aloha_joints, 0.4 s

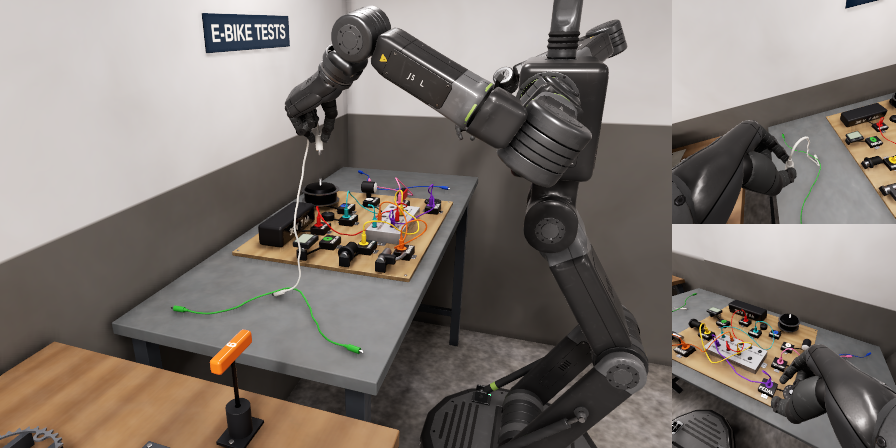R joints 56 127 -78 128 140 -34 -22, 235 -402 1085, -2 45 -89, 100 5 0, 11, tips 15 29 125, 15 65 126, 6 44 74, -10 41 66, -21 39 60. L joints 127 93 -98 96 105 -78 20, 387 473 1243, 4 -42 -91, -99 -11 1, 2, tips 17 -35 124, 16 -58 126, 7 -45 63, -10 -43 56, -22 -42 51. Torso joints 388. Base. Camera 15 1320 1421, 35 -87 -35, -93 -36 -2
[2.219, 1.631, -1.710, 1.682, 1.829, -1.364, 0.351, 0.02, 0.017, -0.035, 0.124, 0.016, -0.058, 0.126, 0.007, -0.045, 0.063, -0.010, -0.043, 0.056, -0.022, -0.042, 0.051, 0.982, 2.218, -1.361, 2.230, 2.439, -0.587, -0.384, 0.11, 0.015, 0.029, 0.125, 0.015, 0.065, 0.126, 0.006, 0.044, 0.074, -0.010, 0.041, 0.066, -0.021, 0.039, 0.060, 0.388, 0.000, 0.000, 0.000]

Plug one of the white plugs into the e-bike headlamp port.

[2.193, 1.396, -1.665, 1.316, 2.145, -1.412, 0.261, 0.00, 0.017, -0.043, 0.122, 0.017, -0.049, 0.123, 0.007, -0.045, 0.063, -0.011, -0.043, 0.056, -0.022, -0.042, 0.051, 0.984, 2.222, -1.364, 2.232, 2.440, -0.588, -0.387, 0.12, 0.015, 0.029, 0.125, 0.015, 0.066, 0.126, 0.006, 0.044, 0.073, -0.010, 0.041, 0.066, -0.021, 0.038, 0.059, 0.388, 0.000, 0.000, 0.000]
